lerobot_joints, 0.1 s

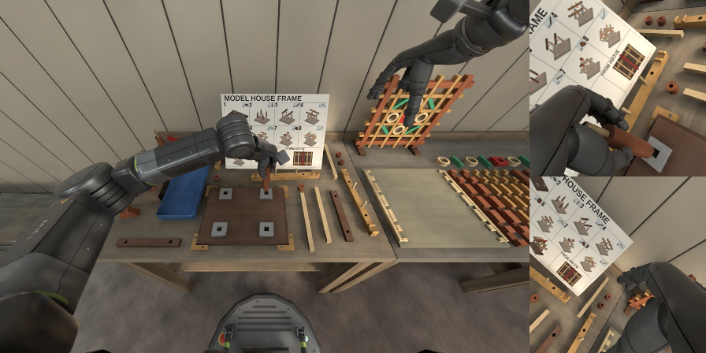R joints 115 61 -76 106 87 -89 36, 471 -272 1162, 0 0 -100, 99 17 0, 96, tips 15 -12 123, 23 106 124, 6 106 125, -10 40 66, -21 39 60. L joints 76 24 -71 106 51 -79 46, 491 -7 931, 0 0 -100, -87 50 0, 18, tips 15 -31 124, 24 -63 125, 6 -65 125, -10 -43 56, -22 -42 51. Torso joints 262. Base. Head 0 45. Camera 106 -2 1349, 66 0 -75, 0 -100 0
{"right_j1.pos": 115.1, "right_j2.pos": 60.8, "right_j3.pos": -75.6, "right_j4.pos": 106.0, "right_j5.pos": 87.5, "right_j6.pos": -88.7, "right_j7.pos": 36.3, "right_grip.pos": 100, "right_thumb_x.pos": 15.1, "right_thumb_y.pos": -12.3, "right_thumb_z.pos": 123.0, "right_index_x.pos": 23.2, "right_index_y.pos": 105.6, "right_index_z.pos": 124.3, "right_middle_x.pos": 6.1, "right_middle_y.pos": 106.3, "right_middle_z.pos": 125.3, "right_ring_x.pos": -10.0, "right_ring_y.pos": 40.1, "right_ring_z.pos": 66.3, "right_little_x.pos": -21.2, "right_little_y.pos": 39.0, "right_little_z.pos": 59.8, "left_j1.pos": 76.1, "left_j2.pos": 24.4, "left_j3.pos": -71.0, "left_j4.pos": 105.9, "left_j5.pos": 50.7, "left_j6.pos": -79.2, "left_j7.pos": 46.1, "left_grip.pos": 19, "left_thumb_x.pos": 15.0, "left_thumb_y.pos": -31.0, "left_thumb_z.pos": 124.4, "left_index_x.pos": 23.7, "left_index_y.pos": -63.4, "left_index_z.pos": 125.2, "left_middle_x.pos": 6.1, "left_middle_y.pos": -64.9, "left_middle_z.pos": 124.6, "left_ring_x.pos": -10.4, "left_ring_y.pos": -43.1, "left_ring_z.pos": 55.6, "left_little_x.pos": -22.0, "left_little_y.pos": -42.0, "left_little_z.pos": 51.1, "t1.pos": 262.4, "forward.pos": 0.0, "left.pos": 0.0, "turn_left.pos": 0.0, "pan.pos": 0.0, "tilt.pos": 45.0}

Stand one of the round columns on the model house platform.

{"right_j1.pos": 115.1, "right_j2.pos": 60.8, "right_j3.pos": -75.6, "right_j4.pos": 106.0, "right_j5.pos": 87.5, "right_j6.pos": -88.7, "right_j7.pos": 36.2, "right_grip.pos": 100, "right_thumb_x.pos": 14.9, "right_thumb_y.pos": -12.0, "right_thumb_z.pos": 123.1, "right_index_x.pos": 22.6, "right_index_y.pos": 105.6, "right_index_z.pos": 124.3, "right_middle_x.pos": 5.4, "right_middle_y.pos": 106.3, "right_middle_z.pos": 125.3, "right_ring_x.pos": -10.1, "right_ring_y.pos": 40.2, "right_ring_z.pos": 66.3, "right_little_x.pos": -20.9, "right_little_y.pos": 39.0, "right_little_z.pos": 59.9, "left_j1.pos": 76.0, "left_j2.pos": 24.4, "left_j3.pos": -71.1, "left_j4.pos": 105.9, "left_j5.pos": 50.5, "left_j6.pos": -79.1, "left_j7.pos": 46.1, "left_grip.pos": 4, "left_thumb_x.pos": 16.0, "left_thumb_y.pos": -42.6, "left_thumb_z.pos": 121.4, "left_index_x.pos": 22.8, "left_index_y.pos": -57.6, "left_index_z.pos": 123.5, "left_middle_x.pos": 6.0, "left_middle_y.pos": -59.9, "left_middle_z.pos": 122.8, "left_ring_x.pos": -10.7, "left_ring_y.pos": -43.4, "left_ring_z.pos": 55.4, "left_little_x.pos": -21.4, "left_little_y.pos": -41.1, "left_little_z.pos": 51.4, "t1.pos": 262.4, "forward.pos": 0.0, "left.pos": 0.0, "turn_left.pos": 0.0, "pan.pos": 0.0, "tilt.pos": 44.9}
